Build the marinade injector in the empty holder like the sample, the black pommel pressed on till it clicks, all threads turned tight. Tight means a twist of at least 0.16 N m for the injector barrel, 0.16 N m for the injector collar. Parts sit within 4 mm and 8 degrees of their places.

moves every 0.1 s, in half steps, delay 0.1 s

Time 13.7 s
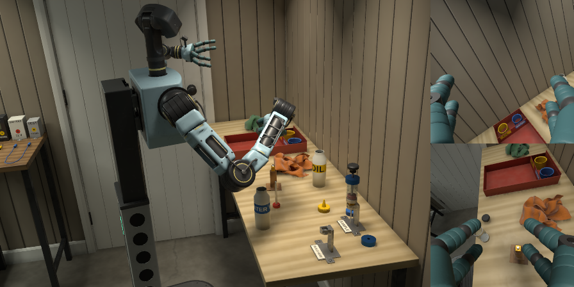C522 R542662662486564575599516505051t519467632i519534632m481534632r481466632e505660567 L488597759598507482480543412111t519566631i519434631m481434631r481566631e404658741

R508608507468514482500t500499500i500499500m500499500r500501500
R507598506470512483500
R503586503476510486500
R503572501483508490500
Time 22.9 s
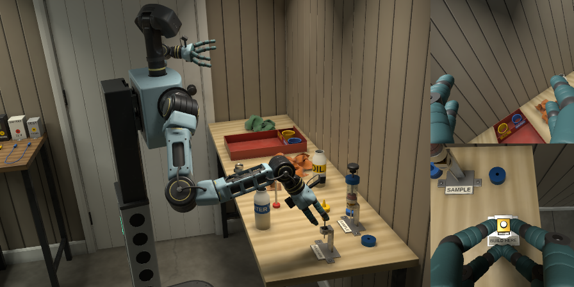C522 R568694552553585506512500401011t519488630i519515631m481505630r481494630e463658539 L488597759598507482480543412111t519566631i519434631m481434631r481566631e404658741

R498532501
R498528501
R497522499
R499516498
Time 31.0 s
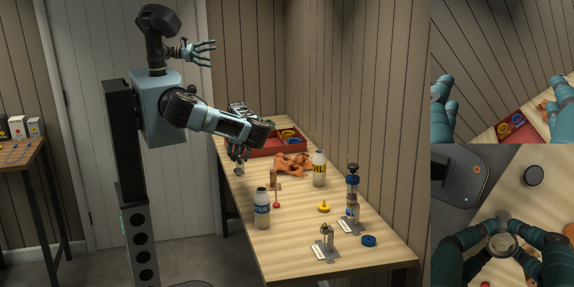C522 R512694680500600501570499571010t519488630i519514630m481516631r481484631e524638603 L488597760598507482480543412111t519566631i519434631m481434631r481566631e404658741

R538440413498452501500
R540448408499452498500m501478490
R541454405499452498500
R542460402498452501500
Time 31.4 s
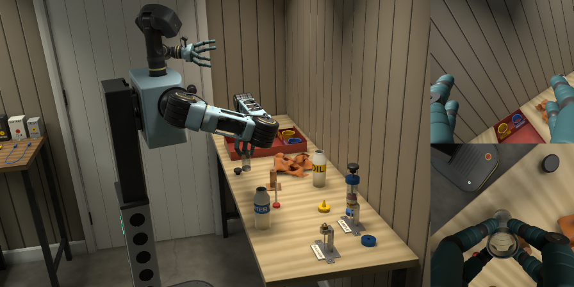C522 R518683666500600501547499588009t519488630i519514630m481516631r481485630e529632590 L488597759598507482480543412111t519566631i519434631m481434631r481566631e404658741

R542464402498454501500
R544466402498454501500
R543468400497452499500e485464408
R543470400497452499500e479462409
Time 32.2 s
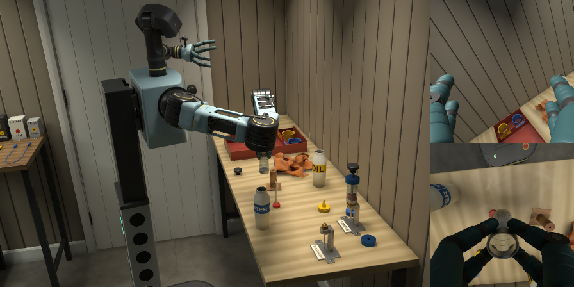C522 R534671633500600501492499600009t519488630i519514630m481516631r481485631e524621556 L488597759598507482480543412111t519566631i519434631m481434631r481566631e404658741

R543472400499452498500
R544472402499452498500
R544476402499452498500
R544478402498454501500
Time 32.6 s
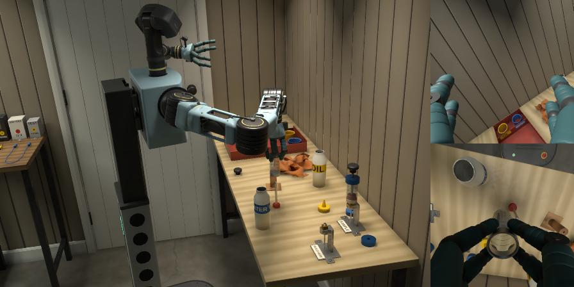C522 R542666615500600501464499593009t519489630i519514630m481516631r481485631e516616543 L488597759598507482480543412111t519566631i519434631m481434631r481566631e404658741

R544482402498454501500
R541490405498456501500
R535504416499458498500
R527518433499464498500
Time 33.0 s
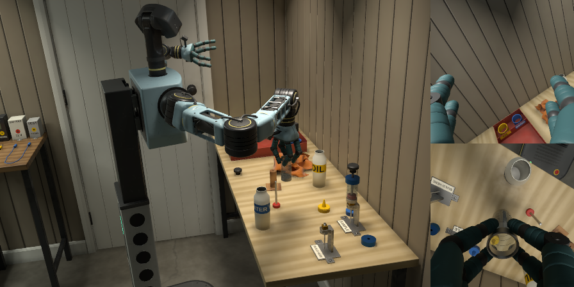C522 R550663598499600501439499580009t519489630i519514630m481516631r481485631e508613535 L488597759598507482480543412111t519566631i519434631m481434631r481566631e404658741

R515518460497476499500
hold
R500502496i501482492m501478490r501520491
Rt499508497i501488495m501484493r501514494
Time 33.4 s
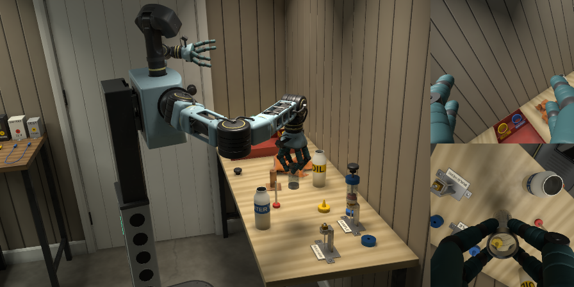C522 R554666590499600500427500568009t519489630i519514630m481516631r481485631e504613532 L488597759598507482480543412111t519566631i519434631m481434631r481566631e404658741

Ri501488495m501484493r501514494
Ri501488495m501484493r501514494
Ri501488496m501483493r501514494
R498498501i501488496m501483493r501514494
R499498503i501488495m501483493r501514494
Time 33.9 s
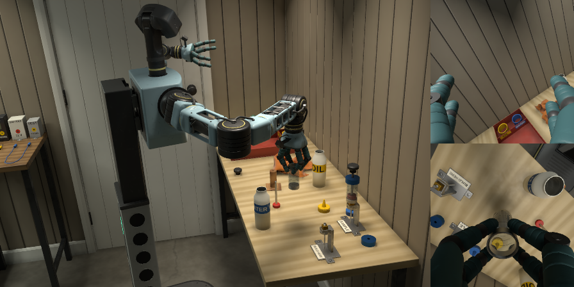C522 R554666589500600499427500568010t519488631i519514630m481516631r481485631e504613532 L488597759598507482480543412111t519566631i519434631m481434631r481566631e404658741

Ri501487495m501483493r501514494
Ri502487495m501483493r501514494
Ri502487495m502483493r502514494
Ri502488495m502483493r502514494
Ri502488495m502483493r502514494
Ri502487495m502483493r502514494 B500497501
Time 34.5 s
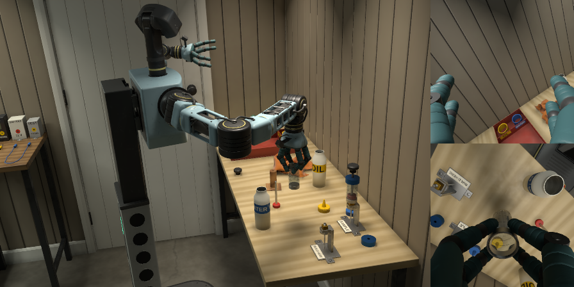C522 R554666590500600499427500568010t519488631i519514631m481516631r481485631e504613532 L488597759598507482480543412111t519566631i519434631m481434631r481566631e404658741

Ri502487495m502483493r502514494 B499488506
Ri502487495m502483493r502514494 B497475512
R499502492502500499500i502488495m502483493r502514494 B496462518
Ri502488495m502483493r502514494 B495452522
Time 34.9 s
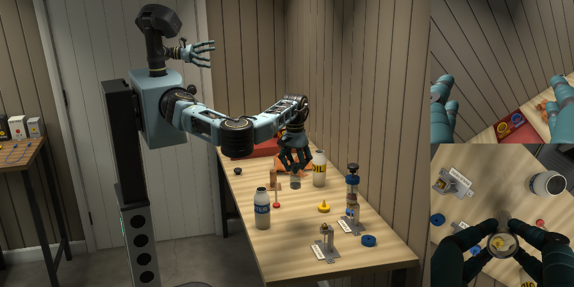C522 R556666589500600499426501567010t519488631i519514631m481516631r481485631e507613528 L486598757598507483482542411111t519566631i519434631m481434631r481566631e403658736

Ri502487495m502483493r502514494 B495445525
Rt498510496i502485494m502481492r502516493 B495441527
Rt498511495i502483493m502479490r502518492 B495441528
Rt499512495i502481492m502477489r502520491 B495443527
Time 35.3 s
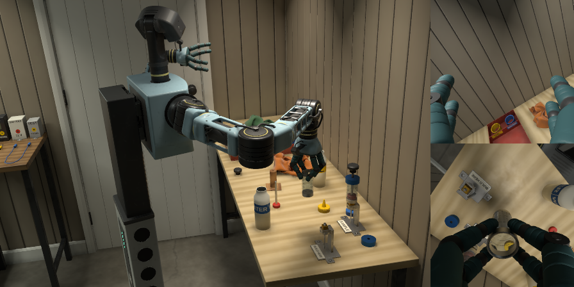C522 R564666574500600500421500562010t519488631i519514631m481516631r481485631e520613512 L483597736599507490488543411111t519566631i519434631m481434631r481566631e401658712

Ri502482492m502477490r502520491 B495449524
Ri502482492m502477490r502520491 B496457520
Ri502482492m502478490r502520491 B497468515
Ri502482492m502478490r502520491 B498480509
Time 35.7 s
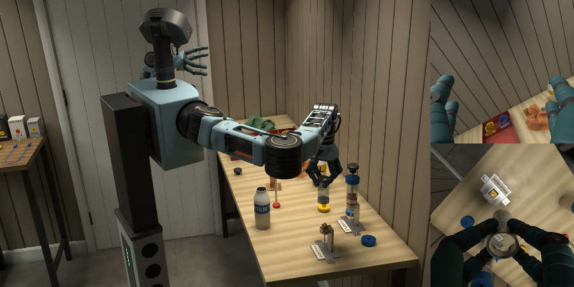C522 R574666562500600500417500556009t519488631i519513631m481515631r481485631e534613497 L482597718600507498495543410111t519566631i519434631m481434631r481566631e401658688

Ri502482492m502478490r502520491
Ri502482492m502478490r502520491
Ri502482492m502478490r502520491
Ri502482492m502478490r502520491
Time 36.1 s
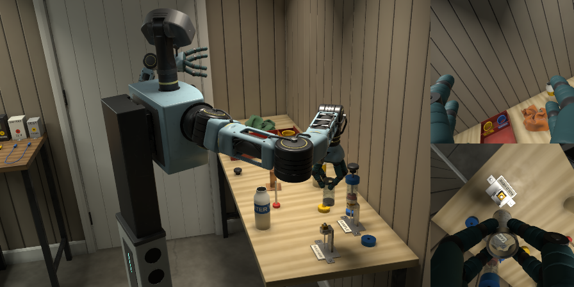C522 R576666559500600500416500554009t519488631i519513631m481515631r481485631e538613494 L481597714600507499496543410111t519566631i519434631m481434631r481566631e401658682

Ri502482492m502478490r502520491
Ri502482492m502478490r502520491
Ri502482492m502478490r502520491
Ri502482492m502478490r502520491
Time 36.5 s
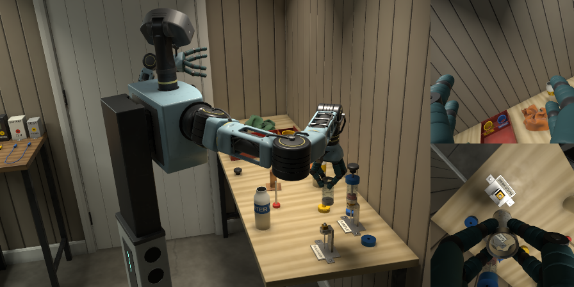C522 R576666560500600500416500554009t519488631i519513631m481515631r481485631e537613494 L481597715600507499496543410111t519566631i519434631m481434631r481566631e401658683

Ri502482492m502478490r502520491
Ri502482492m502478490r502520491
Ri502482492m502478490r502520491
Ri502482492m502478489r502520490
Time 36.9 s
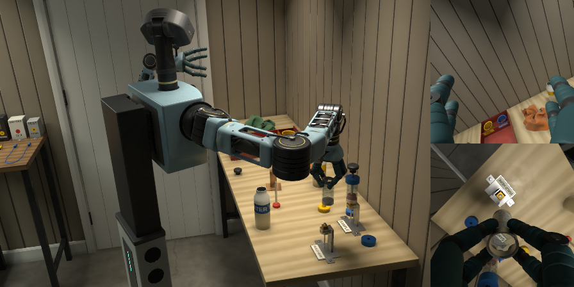C522 R576666560500600500416500554009t519488631i519513631m481515631r481485631e537613494 L481597715600507499496543410111t519566631i519434631m481434631r481566631e401658683

Ri502483492m502478489r502520490
R498514496t498512495i502483492m502478490r502520491
R499534494i502482492m502478490r502520491
R499548492i502482492m502478490r502520491
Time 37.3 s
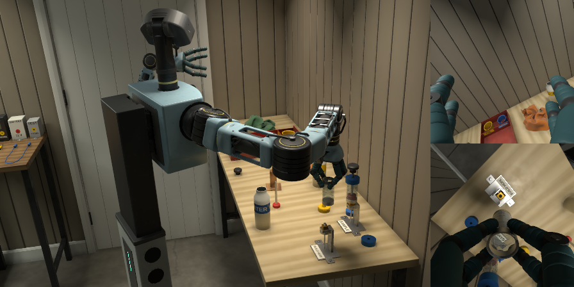C522 R576667560500600500416500554009t519488631i519514631m481515631r481485630e537613494 L481597715600507499496543410111t519566631i519434631m481434631r481566631e401658683

R500552489i502482492m502478490r502520491
R499540492i502483492m502478490r502520491
Ri502483492m502478490r502520491
Ri502483493m502479490r502519492
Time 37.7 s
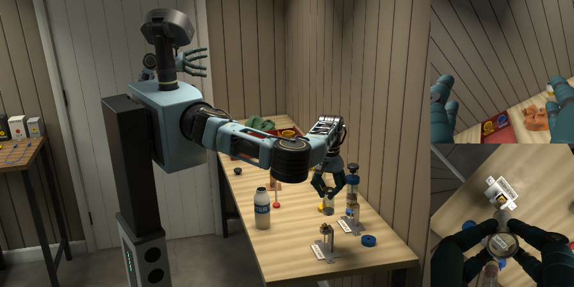C522 R576675559500600500416500554009t519488631i519514631m481515631r481485630e537614494 L481597715600507499496543410111t519566631i519434631m481434631r481566631e401658683

Rt499508497i503489495m502484493r502514494
Ri503489495m502484493r502514494
Ri503489495m502483493r502514494
R492500488i503488495m502483492r503514494
R484500474i503488495m503483492r503514494
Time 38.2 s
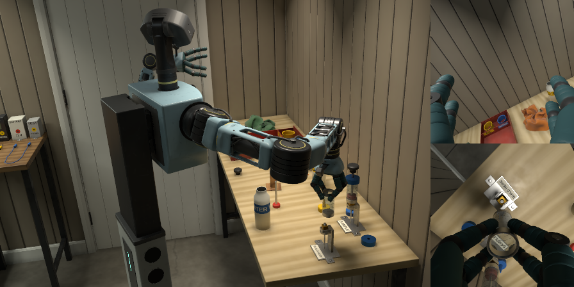C522 R576676559500600500416500554010t519488631i519514631m481516631r481485630e536615494 L481597715600507499496543410111t519566631i519434631m481434631r481566631e401658683

R476502467i503488496m503483493r503514495
R477502469i503488495m503483493r503514494
R483506477i503488495m503483493r503514494
R489510485i503488495m503483493r503514494
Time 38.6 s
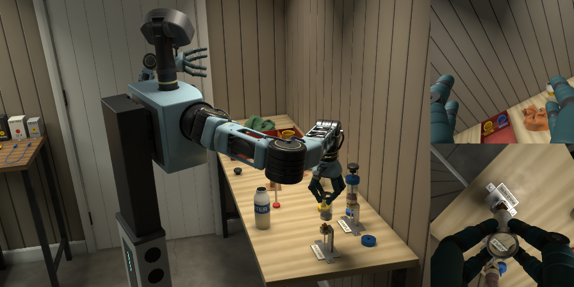C522 R573677554500600500416500554010t519488631i519514631m481516631r481485631e533613490 L481597715600507499496543410111t519566631i519434631m481434631r481566631e401658683

R494512492t499510496i503486494m503481492r503516493
R497512497t499511495i503484493m502479491r503518492
R497512499t499512494i503482492m502477490r502520491
R497510499i503482492m502477490r502520491
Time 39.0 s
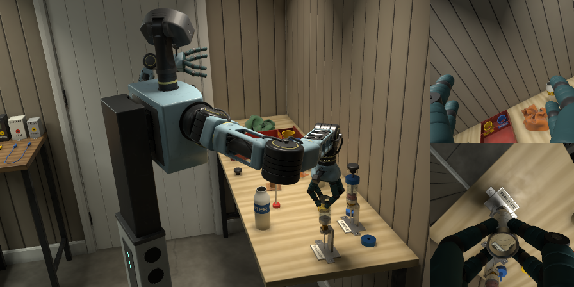C522 R572679552500600500416500554010t519488631i519514631m481516631r481485630e531612489 L481597715600507499496543410111t519566631i519434631m481434631r481566631e401658683

R497510499i503482492m502477490r503520491
R497508499i503482492m503477490r503520491
Ri503482492m503478489r503520490
Ri503482492m503478489r503520490
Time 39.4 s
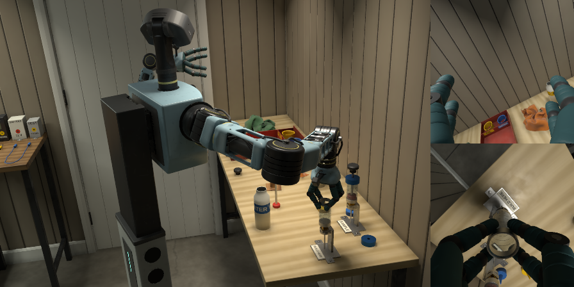C522 R572681552500600500416500554009t519488630i519514630m481515631r481485630e531613489 L481597715600507499496543410111t519566631i519434631m481434631r481566631e401658683

Ri503482492m503478489r503520490
R499502498i503482492m503478490r503520491
Ri503482492m503478490r503520491
Rt498511495i503483492m503478490r503519491
R499502498500502500500i503483492m503478490r503519491
R499502498500504500500t498511496i503483493m503479491r503519492
R499502498500534500500i503484493m503479490r503519492
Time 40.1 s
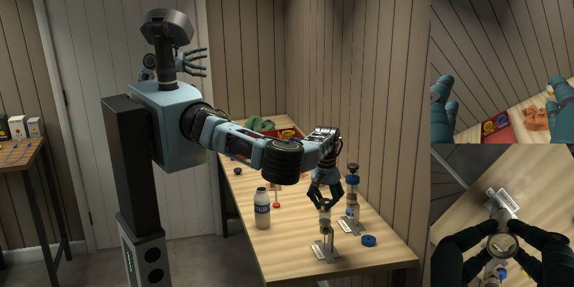C522 R572681552500600500416500555009t519488630i519513630m481515631r481486630e531613489 L481597715600507499496543410111t519566631i519434631m481434631r481566631e401658683

R499502498500574500500i503484493m503479490r503519492
R500502500500608500500i503484493m503479490r503519491
R499502498500624500500i503484493m503479490r503519491
R499502498500630500500i503484493m503479490r503519491
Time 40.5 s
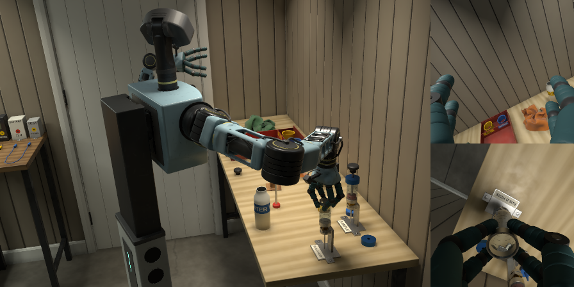C522 R572681552500600500448500585010t519488631i519513630m481515631r481485630e531613489 L481597715600507499496543410111t519566631i519434631m481434631r481566631e401658683

R499502498502632499500i503485494m503479491r503519492
R499502498500632500500i503485494m503479491r503519492
R499502498500632500500i503485494m503479491r503519492
R499502498500632500500i503484493m503479490r503518491
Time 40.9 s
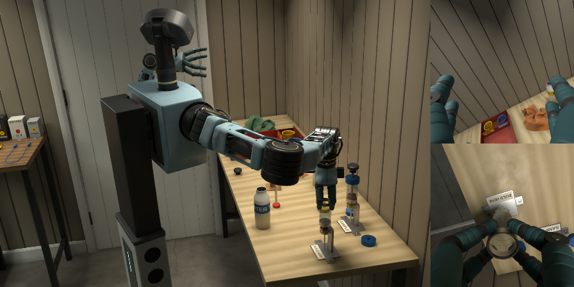C522 R572681552500600500524500597010t519488630i519514630m481516631r481485630e531613489 L481597715600507499496543410111t519566631i519434631m481434631r481566631e401658683

R501502497500634500500i503484493m503479490r503518491
R501502497500634500500i503484493m503479490r503519491
R499502498500632500500i503484493m503479490r503518492
R499502498500632500500i503484493m503479490r503518492
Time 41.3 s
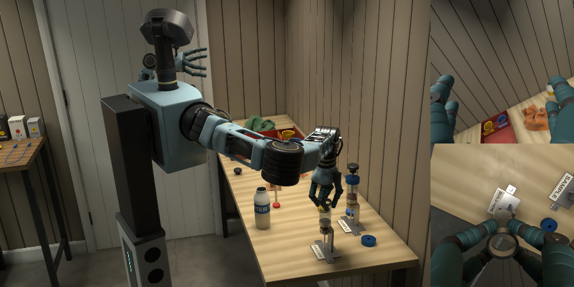C522 R572681552500600500581500559010t519488631i519514630m481516631r481485630e531614489 L481597715600507499496543410111t519566631i519434631m481434631r481566631e401658683

R499502498500632500500i503484493m503479490r503518492
R498502496500632500500i503484493m503479490r503518492
R498502496500632500500i503484493m503479490r503518492
R498502496500632500500i503484493m503479490r503518492
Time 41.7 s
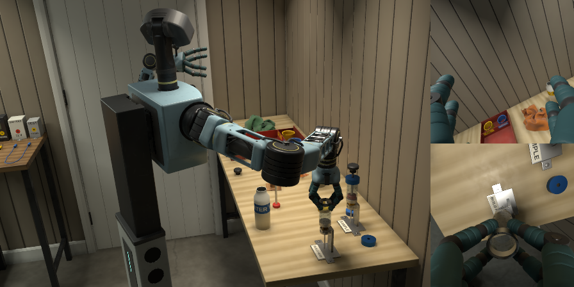C522 R572681552500600500597500474010t519488631i519513630m481515631r481485630e531614489 L481597715600507499496543410111t519566631i519434631m481434631r481566631e401658683

R498502496500632500500i503484493m503479490r503518492e502496499
R498502496500632500500i503484493m503479490r503518492
R498502496500632500500i503484493m503479490r503518492
R498502496500634500500i503485493m503479490r503518492
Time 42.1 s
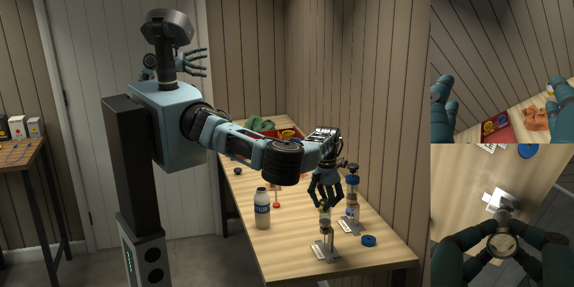C522 R572681552500600500550500413009t519488631i519513630m481515631r481485630e531613489 L481597715600507499496543410111t519566631i519434631m481434631r481566631e401658683

R498502496500632500500i503485493m503479490r503518492
R499502498500602500500i503485493m503479490r503518492
R497502499500558500500i503485494m503479491r503518492
Ri503485494m503479491r503518492
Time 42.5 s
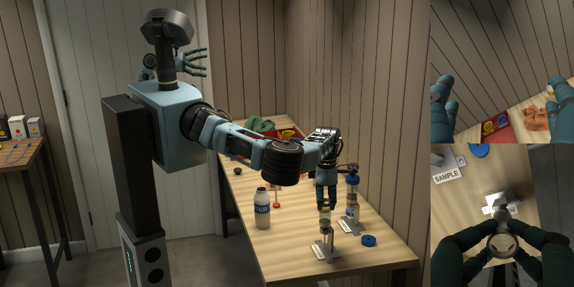C522 R572681552500600500482500402009t519488631i519513630m481515631r481485630e531613489 L481597715600507499496543410111t519566631i519434631m481434631r481566631e401658683

Ri503485494m503479491r503518492
Ri503485493m503479490r503518492
R499498498i503485493m503479490r503518492
Ri503485493m503479490r503518492
Ri503485494m503479490r503518492
R497500499i503485494m503479490r503518492
Ri503485494m503479490r503518492
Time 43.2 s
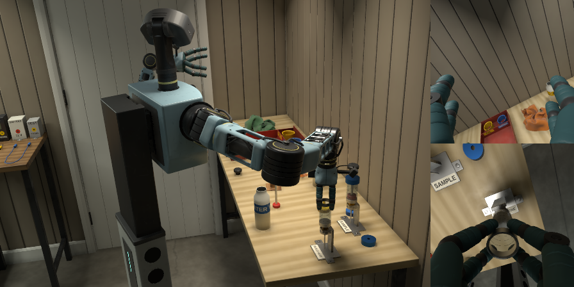C522 R572681552500600500477500403009t519488631i519513630m481516631r481485630e531614489 L481597715600507499496543410111t519566631i519434631m481434631r481566631e401658683

Rt499506498i501492497m501489496r501510497
R499502498t500499500i500500499m500499500r500499500
R499502498500498500500t500498500i500502500m500502500r500498500
Rt500496500i500504500m500504500r500496500
R497502499500476500500t500490500i500509501m500508500r500492500
R497502499500436500500t500488500i500511501m500509500r500490500
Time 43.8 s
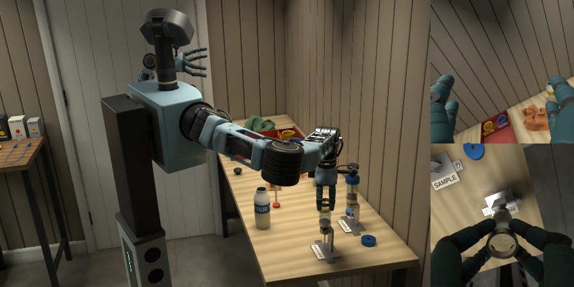C522 R572681552500600500478500402015t519485631i519516630m481519631r481482631e531614489 L481597715600507499496543410111t519566631i519434631m481434631r481566631e401658683

R497500499500400500500t500490500m500506500r500491500
R499498498500380500500t500497500i500503500m500501500r500498500
R499498498500374500500t500501500
R499500498500370500500
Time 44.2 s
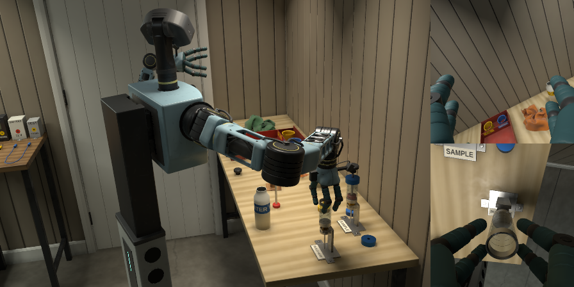C522 R572681552500600500536500407035t519474631i519525631m481525631r481474631e531614489 L481597715600507499496543410111t519566631i519434631m481434631r481566631e401658683

R497500499500370500500r500502500
R497500499500370500500
R497498499502372499500
R499498498502372499500
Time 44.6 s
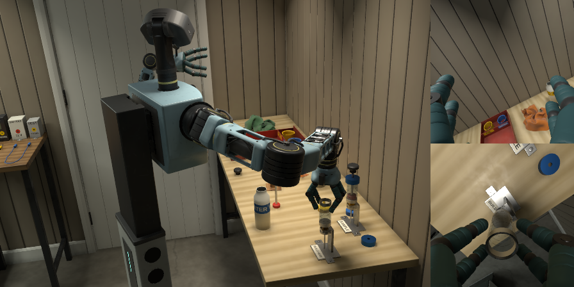C522 R572681552500600500592500460033t519476631i519525631m481524631r481476631e531614489 L481597715600507499496543410111t519566631i519434631m481434631r481566631e401658683

R499500498500372500500
R499500498499370498500
R497500499500370500500
R497498499500370500500
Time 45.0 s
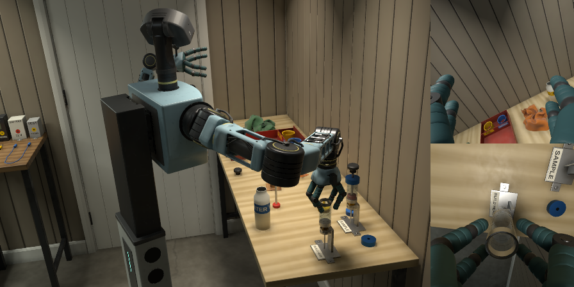C522 R572681552500600500593500536033t519476631i519525631m481524631r481476631e531614489 L481597715600507499496543410111t519566631i519434631m481434631r481566631e401658683

R497498499500372500500
R497498499500372500500
R497500499500372500500
R497500499500370500500
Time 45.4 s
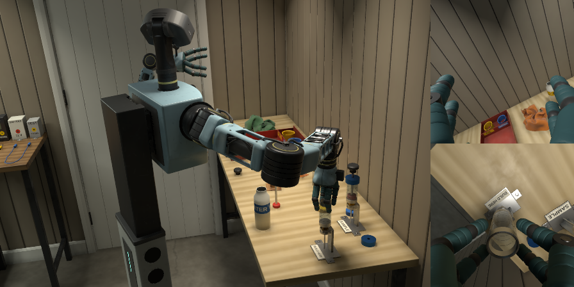C522 R572681552500600500541500591033t519476631i519525631m481524631r481476631e531614489 L481597715600507499496543410111t519566631i519434631m481434631r481566631e401658683

R499500498500370500500
R499498498499370498500
R499498498499372498500
R497498499500372500500
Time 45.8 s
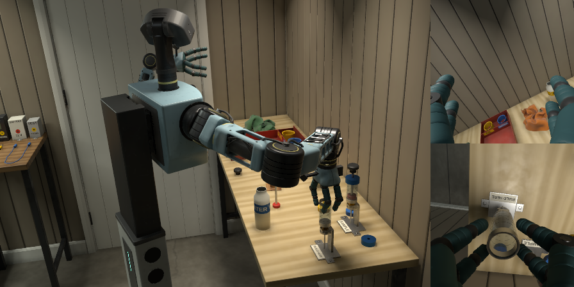C522 R572681552500600500464500593033t519476631i519525631m481524631r481476631e531614489 L481597715600507499496543410111t519566631i519434631m481434631r481566631e401658683

R498500501500370500500e504494500
R498500501500370500500
R500500500500394500500
R497500499500436500500
